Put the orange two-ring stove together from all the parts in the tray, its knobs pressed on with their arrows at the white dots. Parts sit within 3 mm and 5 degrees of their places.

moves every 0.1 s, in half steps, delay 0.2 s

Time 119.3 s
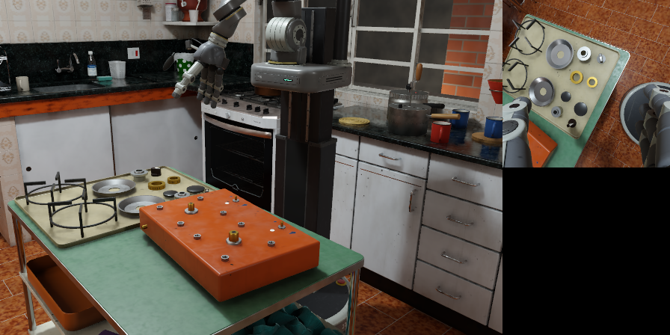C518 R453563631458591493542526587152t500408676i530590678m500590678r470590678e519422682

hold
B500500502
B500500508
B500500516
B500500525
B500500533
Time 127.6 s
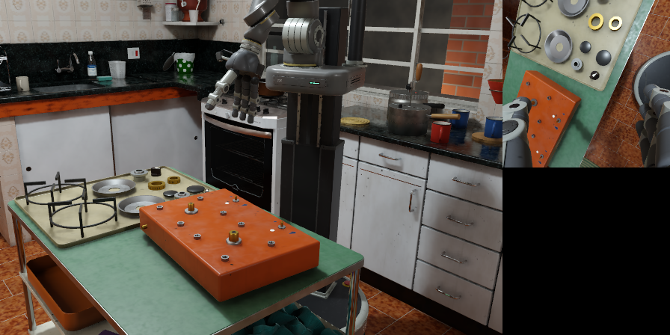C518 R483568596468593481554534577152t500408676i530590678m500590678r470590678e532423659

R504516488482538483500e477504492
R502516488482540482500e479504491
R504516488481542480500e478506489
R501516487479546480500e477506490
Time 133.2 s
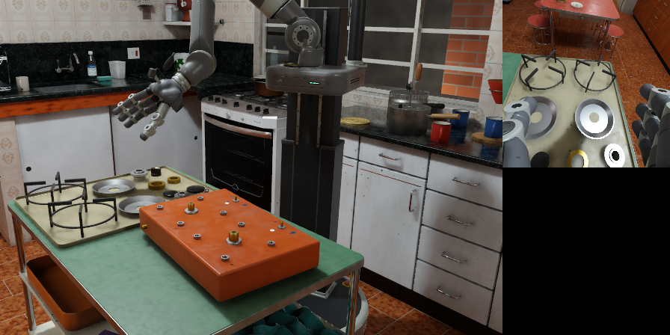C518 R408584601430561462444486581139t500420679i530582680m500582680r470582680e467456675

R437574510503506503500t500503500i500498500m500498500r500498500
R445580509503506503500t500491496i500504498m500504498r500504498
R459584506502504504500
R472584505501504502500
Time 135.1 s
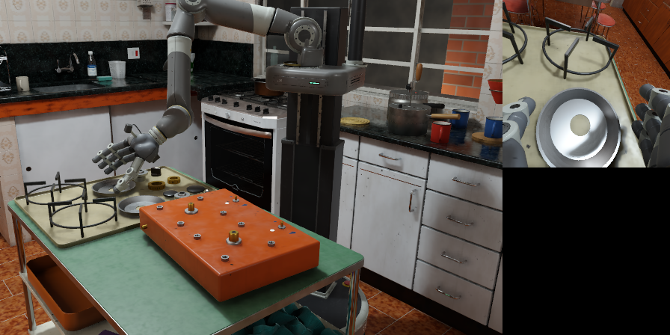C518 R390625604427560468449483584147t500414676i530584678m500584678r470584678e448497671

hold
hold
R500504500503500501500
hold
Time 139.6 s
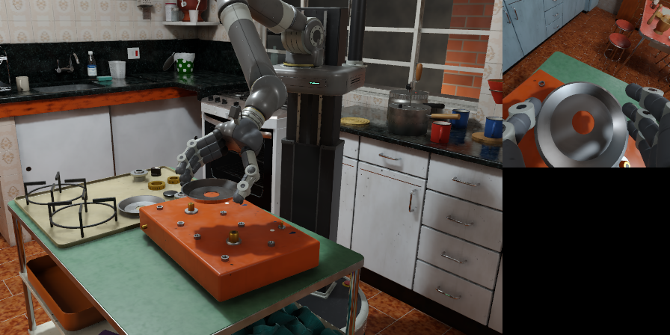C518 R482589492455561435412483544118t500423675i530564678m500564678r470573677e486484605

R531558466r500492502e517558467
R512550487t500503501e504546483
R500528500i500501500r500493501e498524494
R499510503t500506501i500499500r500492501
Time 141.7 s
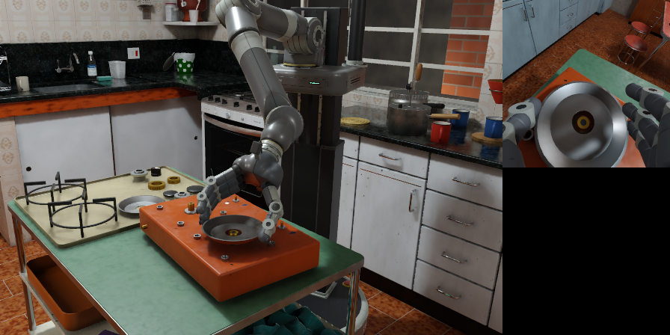C518 R491607481459561432410484540117t500423675i530564678m500564678r470573677e490500597

R498512501t500504501i500501500m500501500
R500508500t500503501
hold
hold
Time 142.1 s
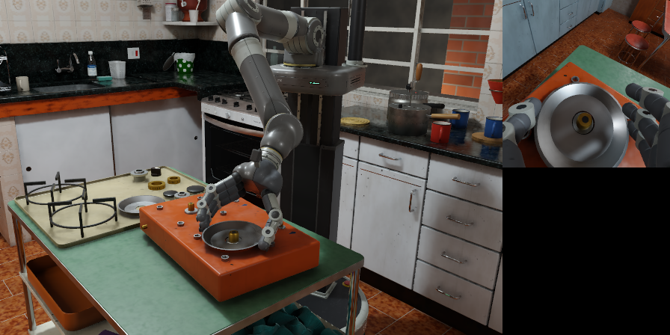C518 R491610481459561432410485540118t500423675i530564678m500564678r470573677e490503596

Rt500505501
Rt500506501
Ri500499500
Rt500507502m500499500r500492502
hold
Rt500506501
R499500498t500507501r500491501
Rt500508501i500499500m500499500r500490501
hold
Rt500506501r500492501
Rt500502500r500497500
Rt500499500i500501500m500501500r500501500
Rt500498500i500503500m500503500r500502500
Rt500496500i500505500m500505500r500503500
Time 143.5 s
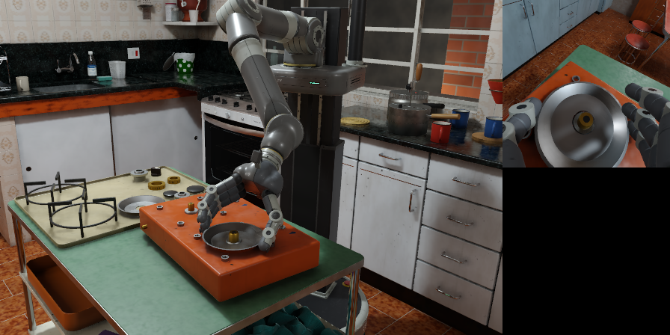C518 R491610481459561432410485540118t500423675i530563678m500563678r470574677e490503596

Rt500496500i500506500m500506500r500504500
Rt500491500i500516500m500516500r500510501
Rt500493500i500516500m500516500
Rr500505501
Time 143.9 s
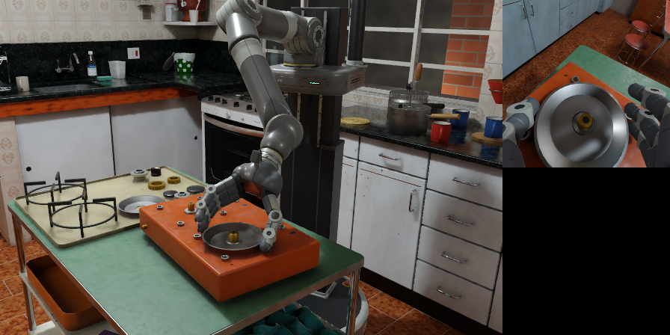C518 R491610481459561432410484540131t500417675i530571679m500571679r470580677e490503596

hold
Rr500499500
Rt500501501i500501500m500501500
R500498500
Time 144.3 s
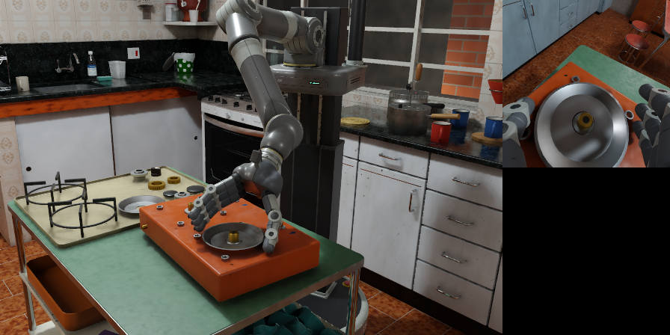C518 R491610481460561432410485540147t500413675i530584678m500584678r470585678e490503596

R498480501
R495458504500500500500
R480444525e475450530
R461444548500498500500e459442547
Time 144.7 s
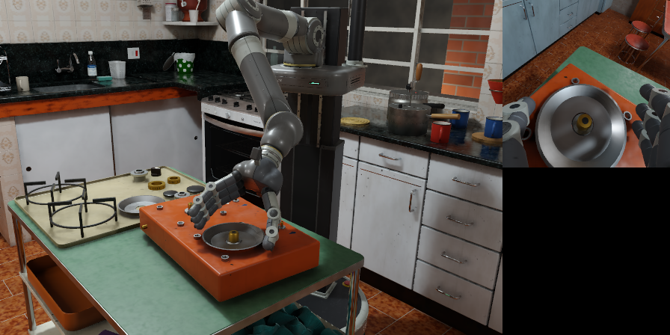C518 R491606481460561431410485540148t500414676i530584678m500585678r470584678e490499597

R443464567e451450555
R435488578500496500500e443464562
R432502582e440478565
R430502583500496500500e443478571
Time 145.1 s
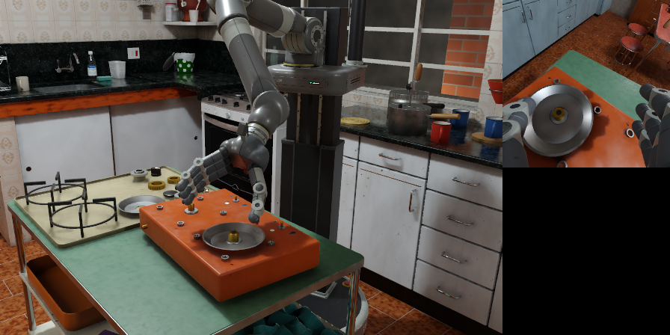C518 R480598495461561431409485538147t500414676i530584678m500585678r470584678e479488609

R431502584e447482571
R431502584501498502500e449486575
R430502583501496502500
R430502583
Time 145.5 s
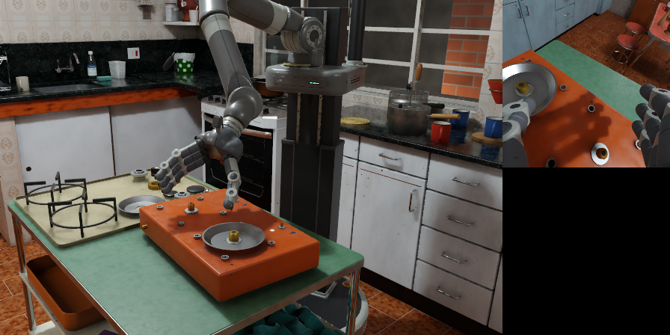C518 R465598513462560430408484536147t500414676i530584678m500585678r470584678e468484625

R433502584500498500500
R433502584500496500500
R430502583
R430502583500498500500
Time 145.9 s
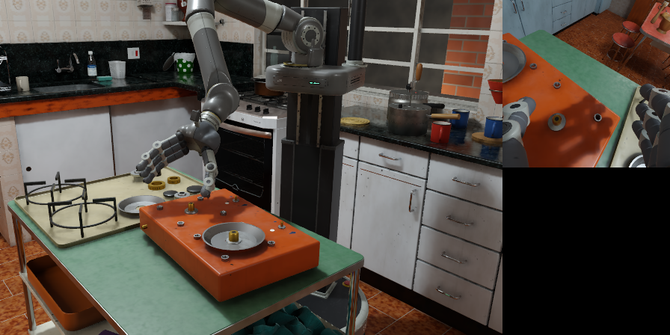C518 R452599529463560429407484534147t500414676i530584678m500585678r470584678e461482638

R433504584500496500500
R433504584
R432512582498498501500
R435524578498496501500
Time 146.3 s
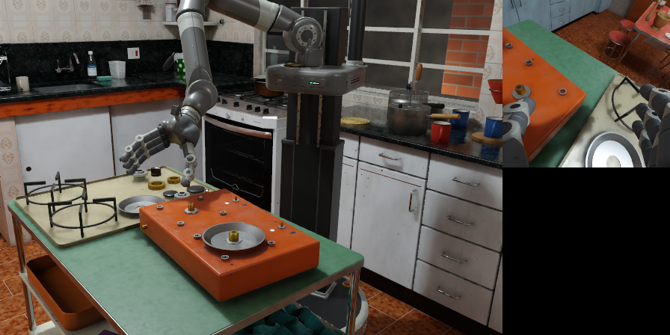C518 R435599550465560428407483531147t500414676i530584678m500584678r470584678e454482663

R444546568
R455564553500498500500
R473566530
R490552513
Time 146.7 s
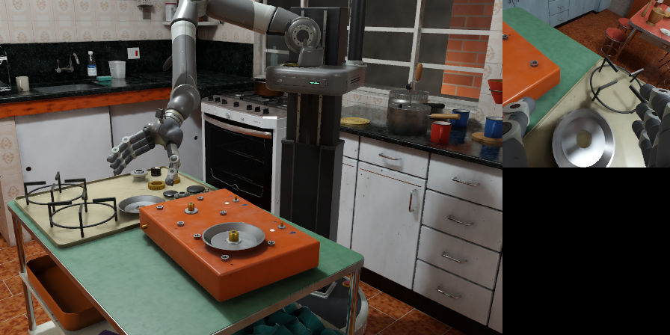C518 R424607564466560427406483530147t500414676i530584678m500585678r470584678e450488677

R500528504
hold
R500500500
hold
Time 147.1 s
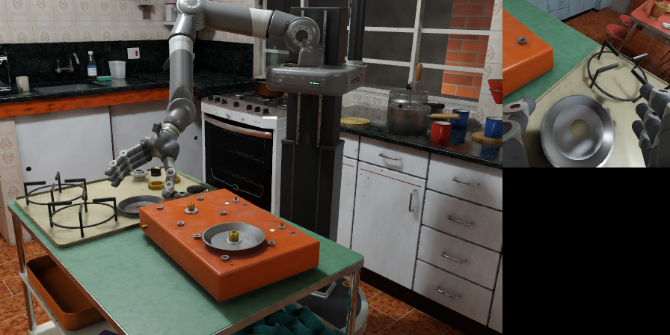C518 R422616567467560427406483529147t500414676i530584678m500585678r470584678e448500682

hold
R500510500
R500524500
R500540500
R498550501
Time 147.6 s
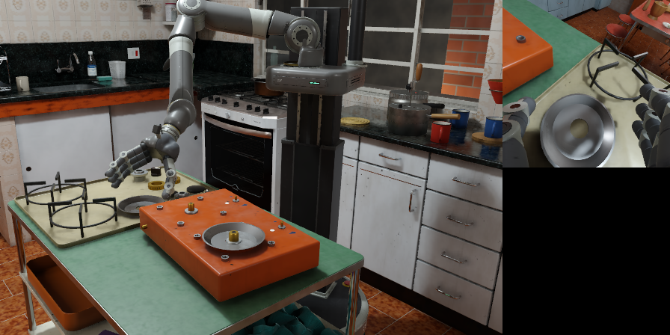C518 R422618567467560427406483529147t500414676i530584678m500585678r470584678e447502681

R498544501
R500532500
R501516502
R501506502
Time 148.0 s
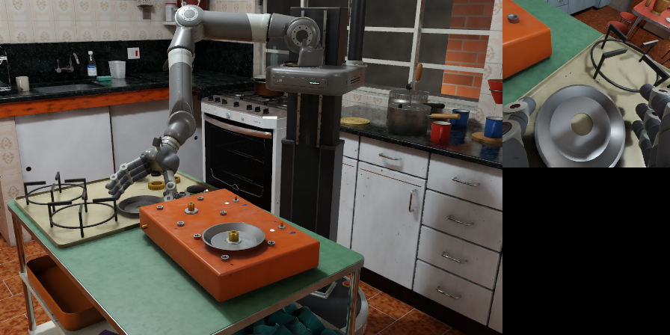C518 R421628567467560427406483529147t500414676i530584678m500585678r470584678e446511681

hold
R500504500
Rt500503500i500496500m500497500r500495501
R500502500t500511500i500489500m500489500r500487501
R501500502i500489500m500489500r500488500
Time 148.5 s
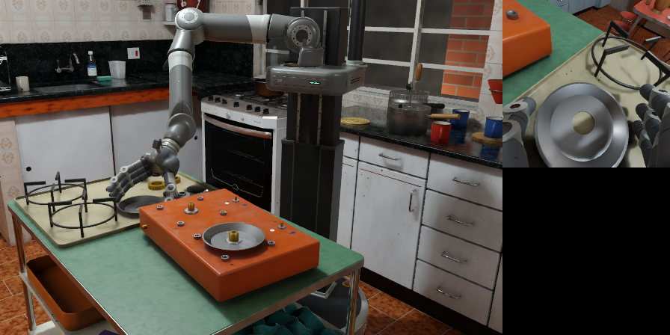C518 R422628567467560427406484529147t500414676i530584678m500584678r470584678e446512682

Rt500511500i500489500m500490500r500489500
R498500501t500502500i500496499m500497499r500502499
Rt500494500i500496500m500497500r500502500
Rt500497500i500501499m500501499r500498500
